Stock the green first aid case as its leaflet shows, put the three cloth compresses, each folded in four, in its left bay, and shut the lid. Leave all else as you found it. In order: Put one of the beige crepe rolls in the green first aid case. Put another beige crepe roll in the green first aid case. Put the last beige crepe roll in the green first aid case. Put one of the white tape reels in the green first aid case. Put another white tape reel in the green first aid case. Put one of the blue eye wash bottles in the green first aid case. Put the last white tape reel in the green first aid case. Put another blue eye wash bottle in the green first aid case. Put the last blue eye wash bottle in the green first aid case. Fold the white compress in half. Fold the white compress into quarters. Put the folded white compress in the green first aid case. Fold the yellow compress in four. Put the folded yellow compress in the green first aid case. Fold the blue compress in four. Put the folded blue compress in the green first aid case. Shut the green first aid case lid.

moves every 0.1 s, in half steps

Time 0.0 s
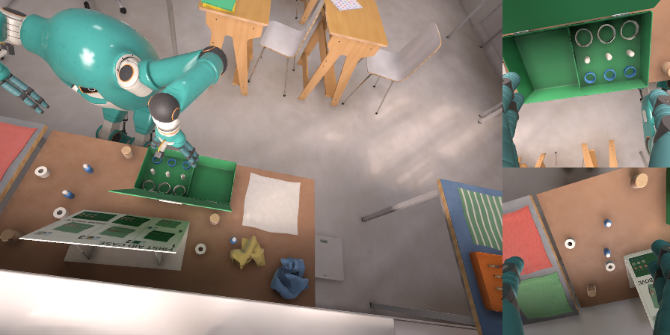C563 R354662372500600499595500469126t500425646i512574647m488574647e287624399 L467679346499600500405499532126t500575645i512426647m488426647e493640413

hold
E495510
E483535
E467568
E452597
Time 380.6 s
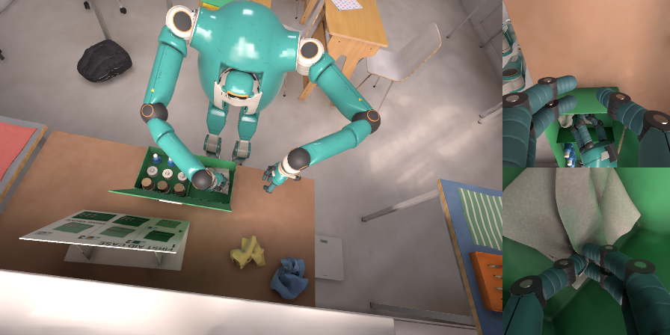C563 R511745347530591529561458567000t500491647i512504648m488504648e443683386 L554712339479598502481498402020t500519645i512482646m488483646e630647377

R506484513502478502500
R506484515502476500500
R508488517504474500500
R508494519506472499500
R508496519506470497500
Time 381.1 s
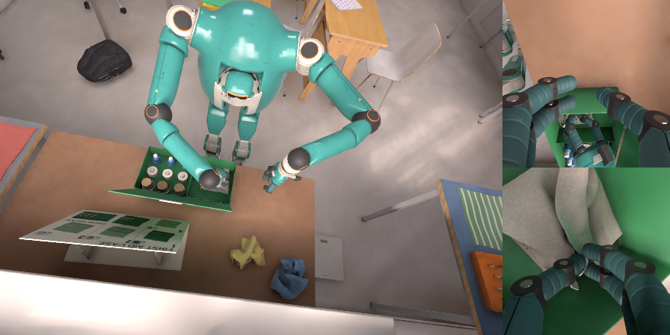C563 R512743352522590539543455579000t500491647i512504648m488504648e447681384 L554712339479598502481498402020t500519645i512482646m488483646e630647377

R507500521506470497500
R507504521506472497500
R506506519506476499500
R506510519506478499500e519496494
R504514518504480500500
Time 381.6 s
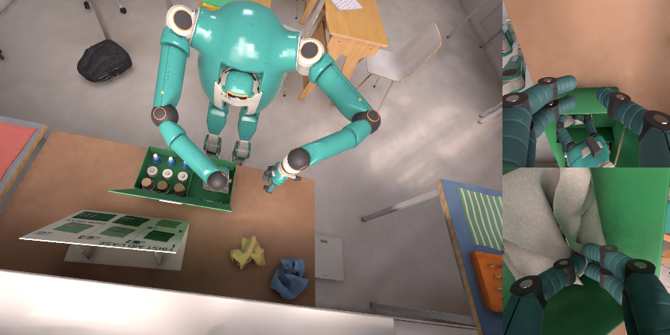C563 R513744358513587548522451584000t500491646i512504648m488504648e453680383 L554712339479598502480498402020t500519645i512482646m488483646e630647377

R506514517504482500500
R506510515504484500500
R503508510504488500500
R501506506502492500500
R500504504
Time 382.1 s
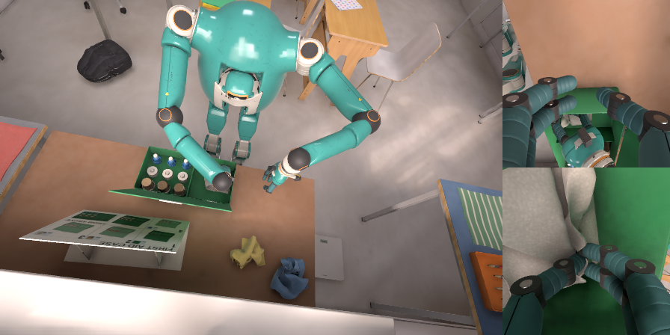C563 R514747361507586551512448585000t500491646i512504648m488504648e457681382 L554712339479598502481498402020t500519645i512482646m488483646e630647377

hold
hold
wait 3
R498496500498502500500
R496492498496504502500
R494486497494508503500
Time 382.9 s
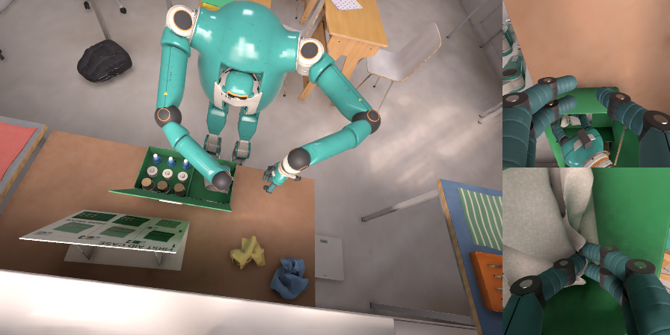C563 R514746361507586550514450585000t500491646i512504648m488504648e456681383 L554712339479598502480498402020t500519645i512482646m488483646e630647377

R492480497490512503500
R490478497489514505500
R490476497489514505500
R490474497489514505500
R488474497489516505500
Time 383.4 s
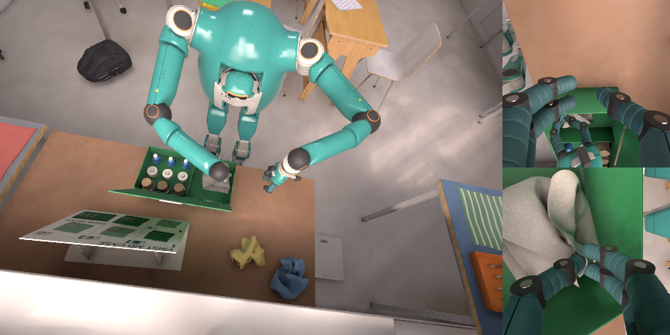C563 R511740360509591539527460588000t500491646i512504648m488504648e446679383 L554712339479598502480498402020t500519645i512482646m488483646e630647377

R486474498489516505500
R484476498489516505500
R484478500486518504500
R482478500486520504500
R478478501486522504500
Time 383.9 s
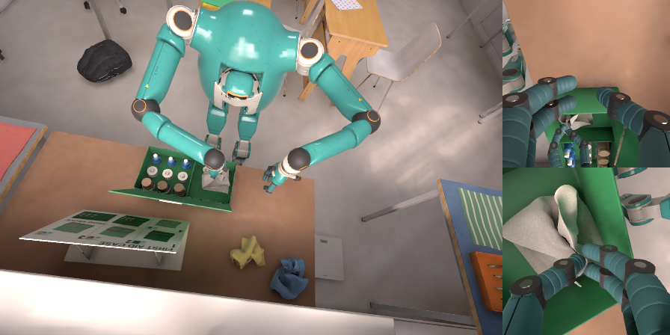C563 R507733359511596526543472586000t500491646i512504648m488504648e437676385 L554712339479598502480498402020t500519645i512482646m488483646e630647377

R478480503486522504500
R480482502488520501500
R480480502488520501500
R480480502488520503500
R484482502488516503500
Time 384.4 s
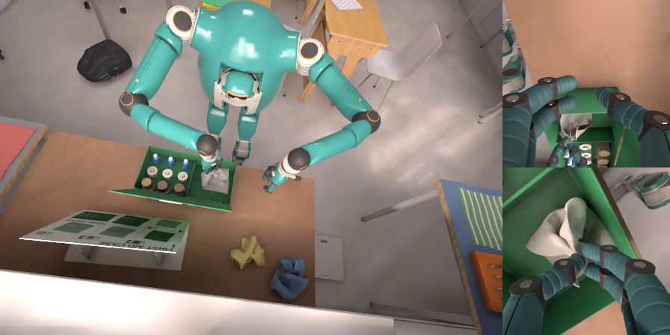C563 R501728359513598511560483578000t500491646i512504647m488504648e427675388 L554712339479598502481498402020t500519645i512482646m488483646e630647377

R488488499492512503500
R492494501496508500500
R496498500498504500500
hold
hold
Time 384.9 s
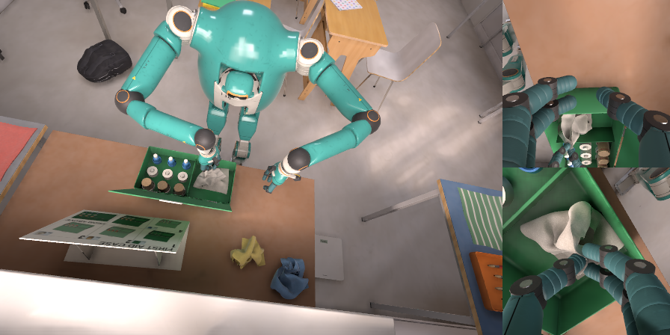C563 R499726359513599506565487575000t500491646i512504647m488504648e424674389 L554712339479598502481498402020t500519645i512482646m488483646e630647377

hold
hold
hold
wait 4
R500490498498498500500
R502478496496496500500 L502500500502498504500
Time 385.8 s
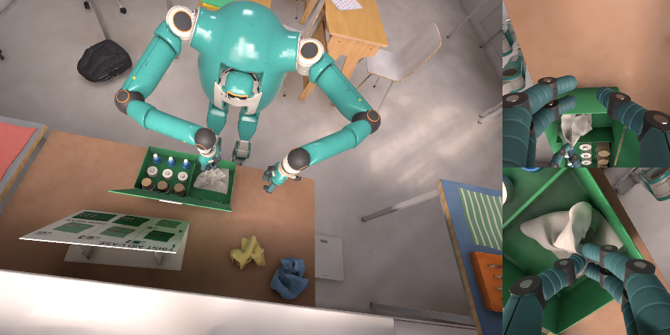C563 R499725359513599505564488576000t500491646i512504647m488504647e424673389 L554712339479598502481498402020t500519645i512482646m488483646e630647377

R503460492496490498500 L506500501503498508500
R503444490496486498500 L510500501501498510500
R505434487494484499500 L508500501501498512500
R504428485494484499500 L508502503503498512500
R504426485494484499500 L510502503503498512500
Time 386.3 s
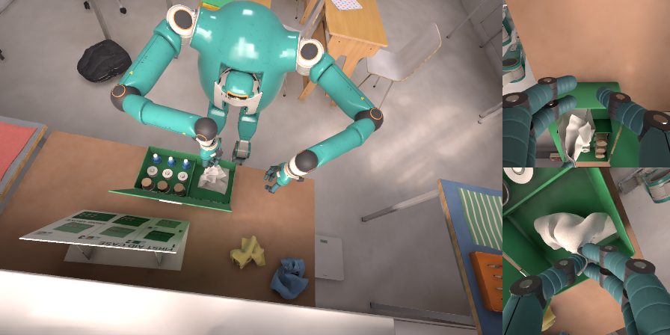C563 R500708356514599502553491584000t500491646i512504647m488504647e425665385 L556712339469595504483499402020t500519645i512482646m488483646e634648380

R504426485494484499500 L510500501503498512500
R504426485492484497500 L510500501502496514500
R502426486491484495500 L510502503502496514500
R500426486493486493500 L510502503503498512500
R500426486493488489500 L508500501503498512500
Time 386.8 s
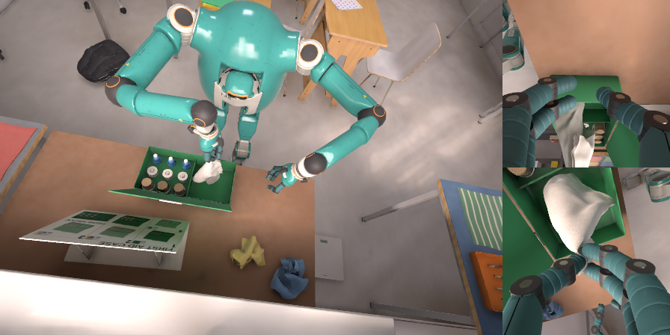C563 R501688352518598497540496591000t500491646i512504647m488504647e425655382 L559712340458591505485499401020t500519645i512482646m488483646e639649385

R500426486492488487500 L510500501503498512500
R501426488492488487500e490464501 L510500501502498514500
R499428488493488489500 L510500503502496514500
R499428488492488487500 L510500503503496512500
R501432488492490487500 L510502501503498512500
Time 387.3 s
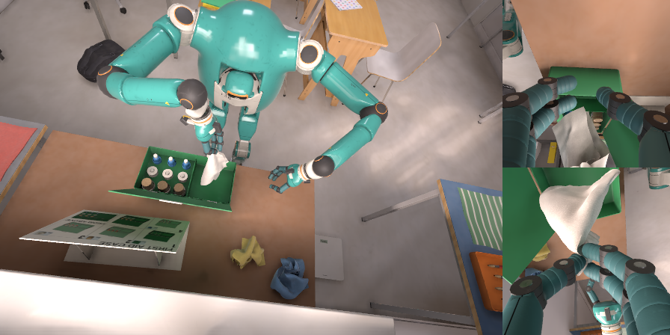C563 R501667349531595492529498596000t500491646i512504647m488504647e422646382 L561712340447585506488500401020t500519645i512482646m488483646e643650390

R499438488493490489500 L508502499501498510500
R499456492495492493500 L506500501501498508500
R499472494498496496500
R500488498500498498500 L502500500500500502500
hold
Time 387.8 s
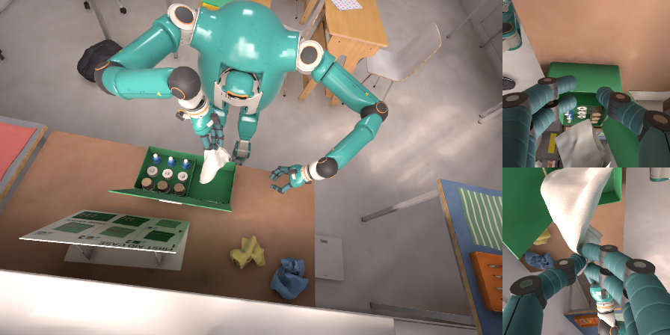C563 R501658347536593491524500597000t500491646i512504647m488504647e422642382 L562712340443582506489500401020t500519645i512482646m488483646e644651392

hold
hold
hold
hold
hold
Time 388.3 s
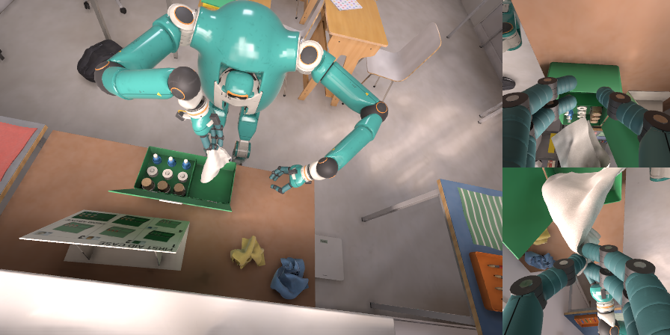C563 R501659347536593491524500597000t500491646i512504647m488504647e422642382 L562712340443582506489500401020t500519645i512482646m488483646e644651392

hold
hold
hold
hold
B500501500
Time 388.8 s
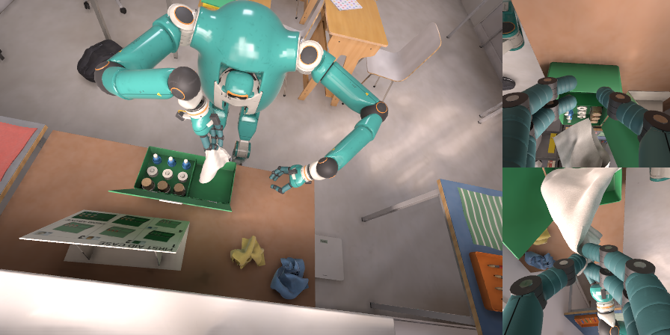C563 R501659347536593491524500597000t500491646i512504647m488504647e422642382 L562712340443582506489500401020t500519645i512482646m488483646e644651392

B500504500
R502500500 B500509500
B500514500
B500519500
B500522500
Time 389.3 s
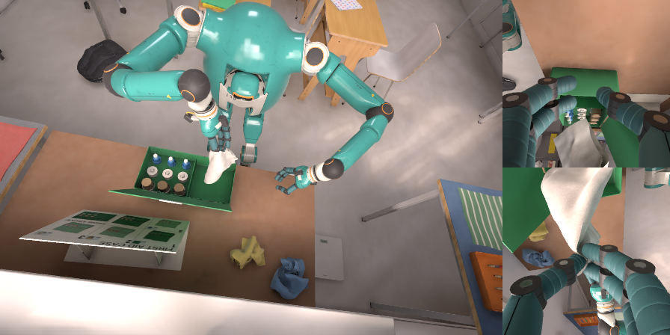C563 R508659346536593491524500597000t500491646i512504647m488504647e428642382 L569712340443582506489500401020t500519645i512482646m488483646e650651392

B500526500
B499529500
B499532500
B500534500
B500535500
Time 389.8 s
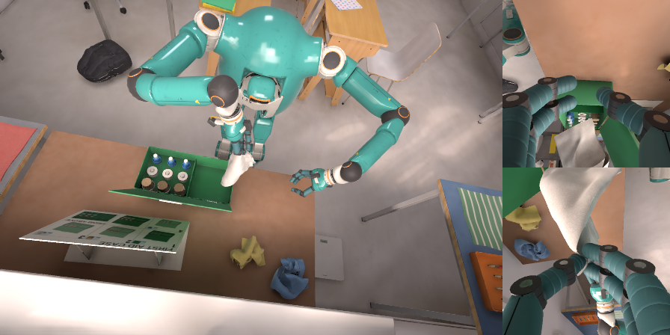C563 R526659345536593491524500597000t500491646i512504647m488504647e444642380 L586712338443582506489500401020t500519645i512482646m488483646e666651390

B500536500
B500537500
B500537500
B499536500
B499535500
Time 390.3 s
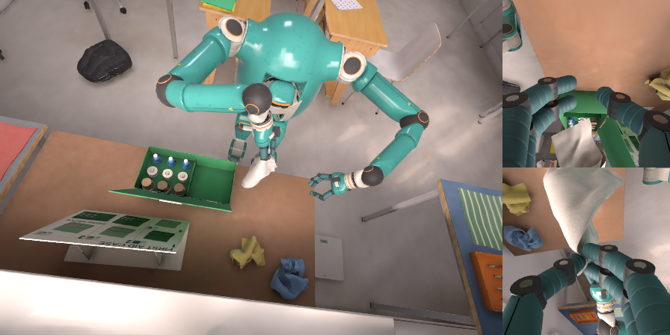C563 R546659343536593491524500597000t500491646i512504647m488504647e464642378 L606712336443582506489500401020t500519645i512482646m488483646e686651388

B500534499
B500531499
B500528500
B500525501
B500521500
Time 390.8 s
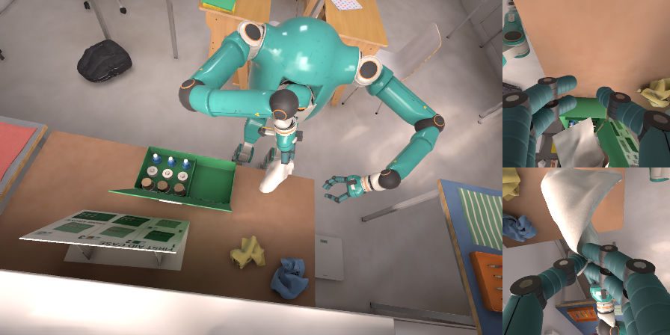C563 R561659341536593491524500597000t500491646i512504647m488504647e481642376 L622712334443582506489500401020t500519645i512482646m488483646e703651386

B500517500
L498500500 B500513500
B500508500
B500504500
hold
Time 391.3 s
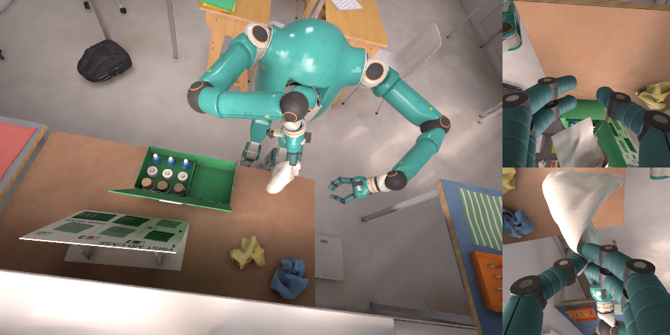C563 R566659341536593491524500597000t500491646i512504647m488504647e487642376 L627712334443582506489500401020t500519645i512482646m488483646e709651386

hold
hold
hold
hold
hold
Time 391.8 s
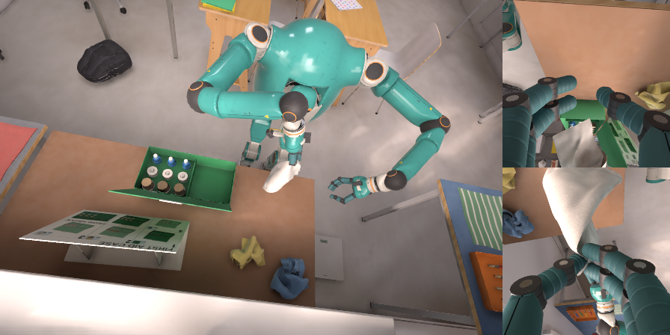C563 R566659341536593491524500597000t500491646i512504647m488504647e487642376 L627712334443582506489500401020t500519645i512482646m488483646e709651386

hold
hold
hold
hold
hold
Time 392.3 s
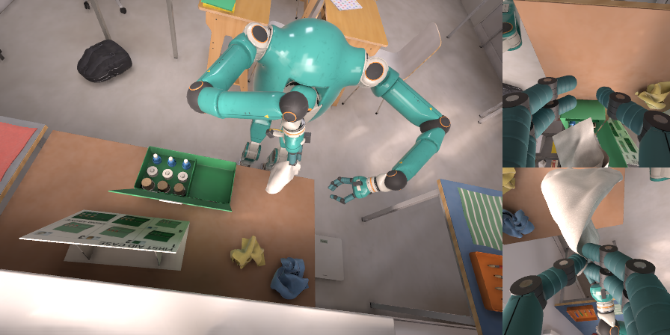C563 R566659341536593491524500597000t500491646i512504647m488504647e487642376 L627712334443582506489500401020t500519645i512482646m488483646e709651386

hold
hold
hold
hold
hold
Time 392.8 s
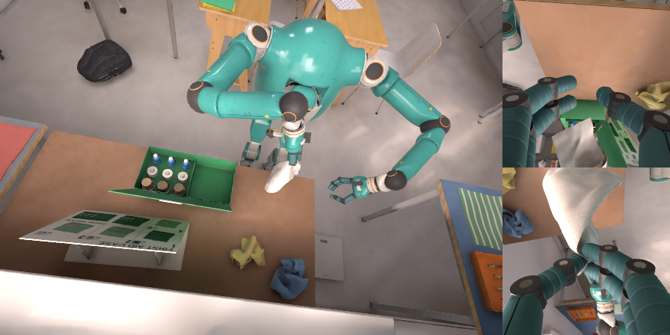C563 R566659341536593491524500597000t500491646i512504647m488504647e487642376 L627712334443582506489500401020t500519645i512482646m488483646e709651386

R500502500500500498500 L496498500500500502500t500509500i500491500m500491500
R498506498 L490494499501500506500t500517500i500482500m500482500
R496514498499498494500 L482488500501500510500t500516500m500483500
R496518498497498490500 L476482501502500514500
R494522497497498490500 L470480502502500516500i500495500
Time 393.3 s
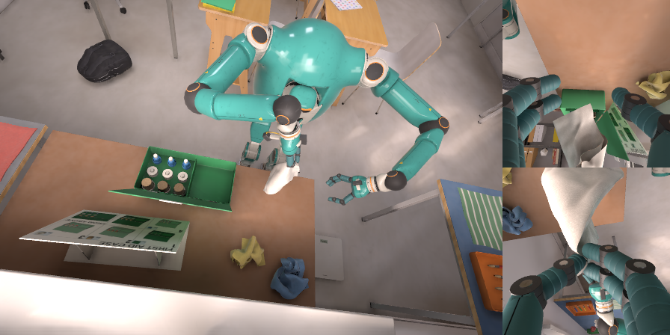C563 R565662340541591490523500597000t500491646i512504647m488504647e485646377 L622709334436577507489500401053t500536645i512465646m488465647e709652385

R492524497497496490500 L466480500502500518500t500502500
R492524497497496488500 L466478500502500518500
R494524497497498488500 L466478500502500518500
R494524497497498488500 L466478500502500518500
R493524495499498488500 L466480502504500520500
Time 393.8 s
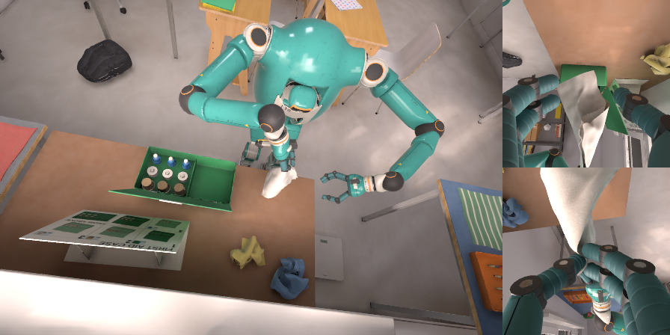C563 R564668339551585489521500598000t500491646i512504647m488504647e479654382 L613703334424565508489500401056t500537645i512464646m488464646e707656384

R493524495499496488500 L468478500502500520500
R494526497497496488500 L468478500502500518500
R494524499497498490500 L468480500502500516500
R494520497497498490500 L472482499502500516500
R496514496 L480486500501500512500
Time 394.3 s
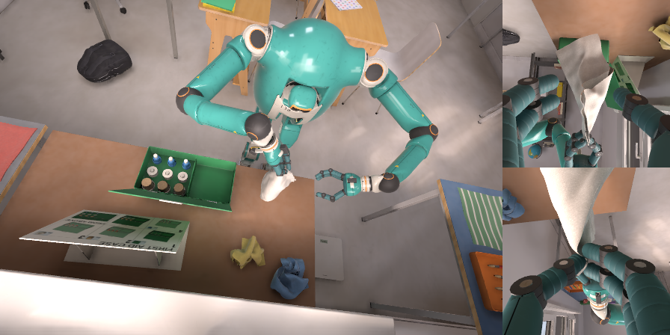C563 R562674338559580489518500598000t500491646i512504647m488504647e476661387 L604697334415552510489500401056t500537645i512464646m488464646e705661383

R498510498500498496500 L488492499501500508500
R500504500 L494496501
hold
hold
hold
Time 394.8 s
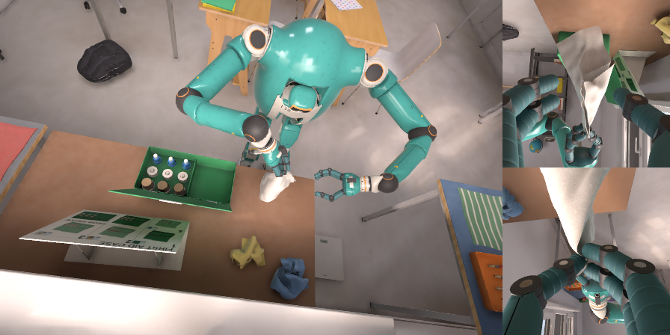C563 R562675338560579489517500598000t500491646i512504647m488504647e475663388 L603696334414550510489500401056t500537645i512464646m488464646e704662383

hold
hold
hold
hold
hold
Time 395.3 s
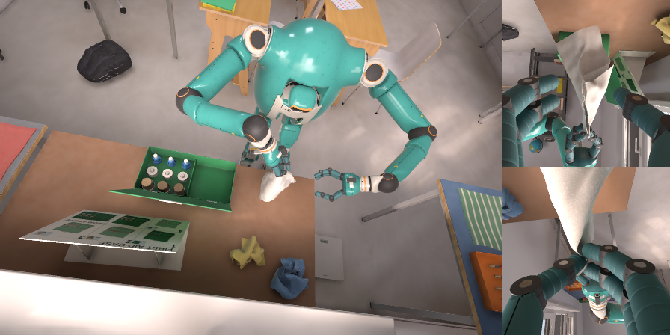C563 R562675338560579489517500598000t500491646i512504647m488504647e475663388 L603696334414550510489500401056t500537645i512464646m488464646e704662383

hold
hold
hold
hold
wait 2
L494498501t500497500i500503500m500503500
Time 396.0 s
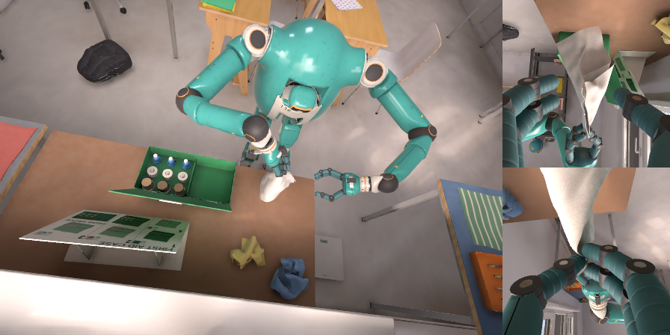C563 R562675338560579489517500598000t500491646i512504647m488504647e475663388 L603696334414550510489500401056t500537645i512464646m488464646e704662383

L488498501t500498500i500502500m500502500
L480496502t500494499i500504499m500504499
L472492503t500499500i500501500m500501500
L466490504t500496500i500503500m500503500
L462492502t500499501
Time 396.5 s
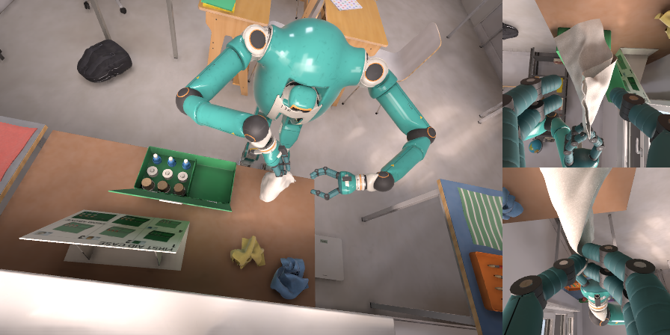C563 R562675338560579489517500598000t500491646i512504647m488504647e475663388 L597695335414550510489500401049t500533645i512467646m488467646e702662380

L460492503t500497500
L462490504t500501500
L462490504t500501500
L462494504t500501500
L462498504
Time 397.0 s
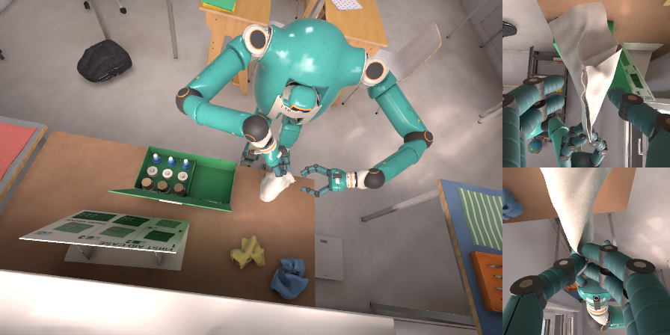C563 R562675338560579489517500598000t500491646i512504647m488504647e475663388 L586693336414550510489500401046t500532645i512469646m488469646e696662375

L464504504
L466510504
L468514504
L468516504
L472516503
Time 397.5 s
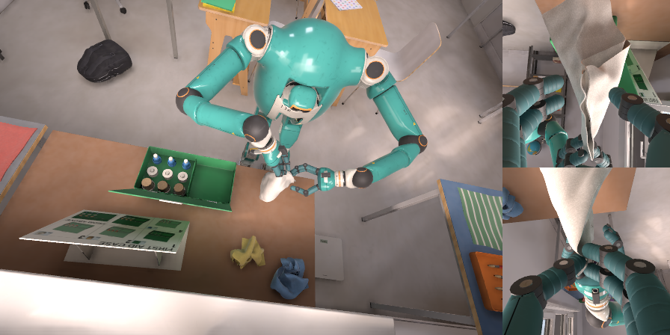C563 R562675338560579489517500598000t500491646i512504647m488504647e475663388 L577695336414550510489500401046t500532645i512469646m488469646e690664371

L480512502
L488506501
L494502501
L498502500
hold
hold
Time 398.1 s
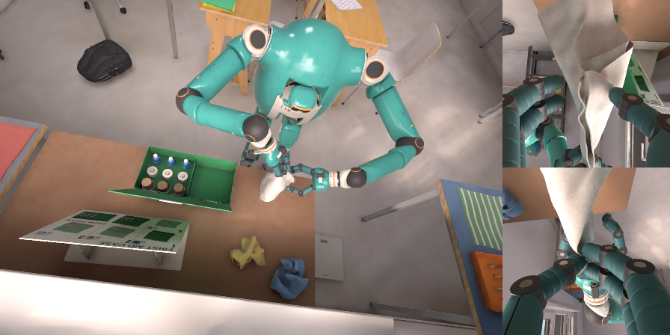C563 R562675338560579489517500598000t500491646i512504647m488504647e475663388 L574697337414550510489500401046t500532645i512469646m488469646e688665370

L502498500t500495500i500504500m500504500
L506498499
Lt500495500i500504500m500504500
Lt500495500i500504500m500504500
Lt500495500i500504500m500504500
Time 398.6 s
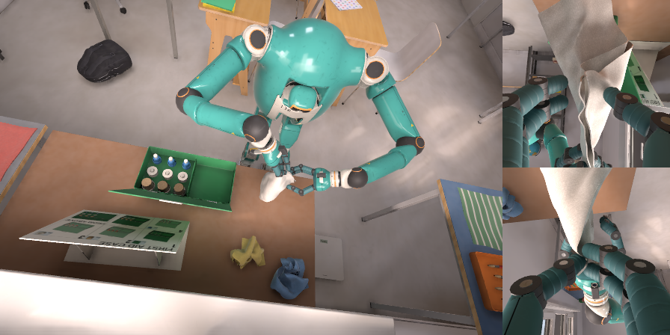C563 R562675338560579489517500598000t500491646i512504647m488504647e475663388 L574697337414550510489500401034t500525645i512474646m488474646e689665370

Lt500495500i500504500m500504500
Lt500495500i500504500m500504500
Lt500495500i500504500m500504500
Lt500495500i500504500m500504500
Lt500495500i500504500m500504500
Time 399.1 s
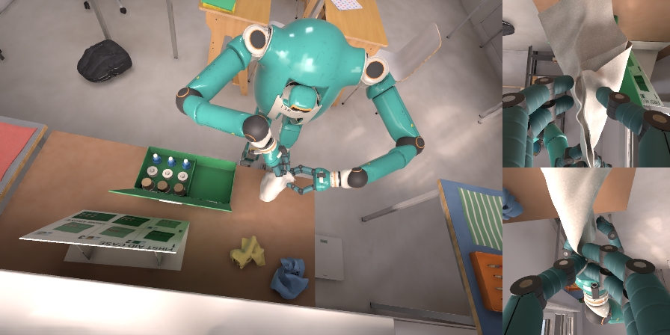C563 R562675338560579489517500598000t500491646i512504647m488504647e475663388 L574697337414550510489500401021t500518645i512480646m488480646e688665370

Lt500495500i500504500m500504500
Lt500495500i500504500m500504500
L502496500500500498500t500495500i500504500m500504500
L504494500499500494500t500495500i500504500m500504500
R500500500500500502500 L510488499498500484500t500495500i500504500m500504500
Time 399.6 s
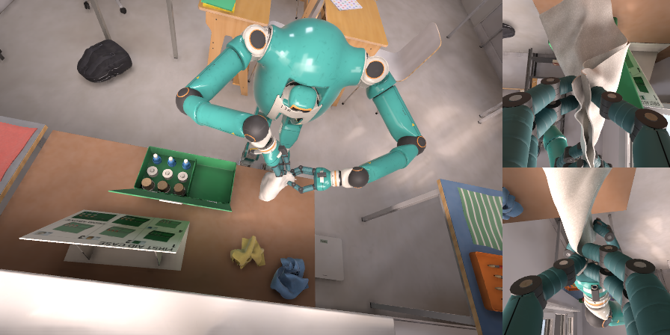C563 R562675338560579489517500598000t500491646i512504647m488504647e475663388 L575696337416553510489500401008t500511645i512486646m488486646e689664370

R500500500500498502500 L514482498497500476500t500495500i500504500m500504500
R500500500500498504500 L518476498496500470500t500495500i500504500m500504500
R500500500500498504500 L520476498496500468500t500495500i500504500m500504500
R502498500500498504500 L518472498496500466500t500495500i500504500m500504500
R502500500500496504500 L514472498496500464500t500496500i500504500m500504500
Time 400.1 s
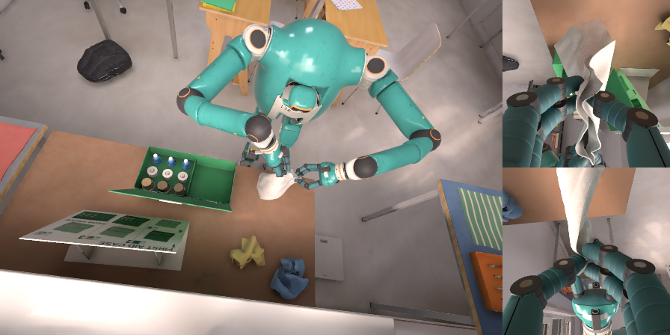C563 R562675338558581491515500599000t500491646i512504647m488504647e476661386 L580690336435575507489500401000t500505646i512490647m488490647e687648365

R500500500500496504500 L510472497496500464500i500505500m500505500
R498500500500498504500 L508472497496502466500i500506500m500506500
R500500500500498504500 L504470500496502466500i500506499m500507499
R500500500500498504500 L504468500496500466500i500508499m500508499
R500498500500498504500 L504468500496500466500i500508499m500508499
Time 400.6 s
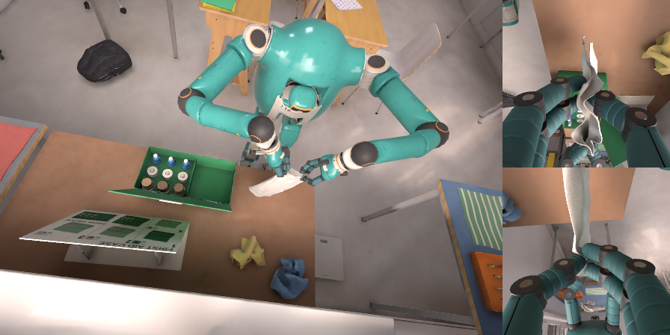C563 R562675338555583493513500599000t500491646i512504647m488504647e477660385 L583682336462592504489500401000t500507648i512493648m488493648e676633360

R500498498500498504500 L504470498496500466500t500492496i500506497m500506497e446446486
L504472498496500466500t500488495i500508496m500508496
R500500500500498502500 L502474500496500468500t500486493i500509495m500509495
R500500502500498504500 L502480500497500476500t500487494
L502486500498500484500
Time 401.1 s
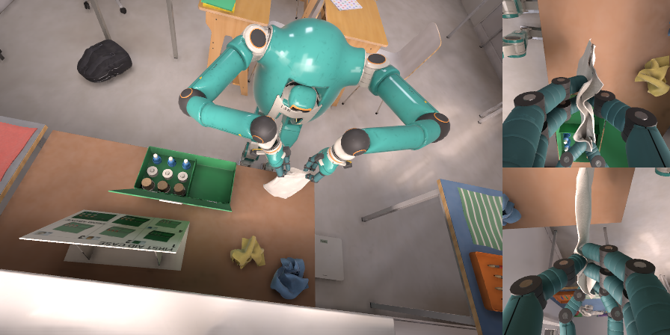C563 R562675338553585494511500599000t500491646i512504648m488504647e479659384 L584676335488599502489500401000t500506647i512493648m488494648e663622357

hold
hold
hold
hold
hold
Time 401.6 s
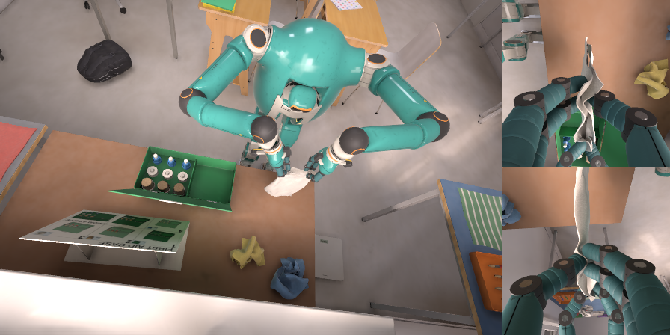C563 R562675338553585494511500599000t500491646i512504648m488504647e479659384 L584675336489599501489500401000t500506647i512493648m488494648e662621357

hold
hold
hold
hold
hold
